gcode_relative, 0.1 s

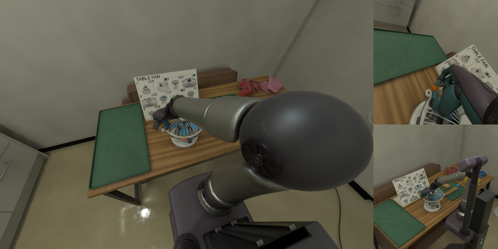R 422 136 192, 3 2 -100, 83 56 3, 4, tips 18 33 106, 18 59 108, 7 45 63, -10 43 56, -22 42 51. Base. Camera 13 132 707, 59 -18 -79, -30 -95 0

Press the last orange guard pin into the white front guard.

G91 G1 X0.2 Y-1.0 Z-0.3 A0.0 B0.0 C0.0 S0.0
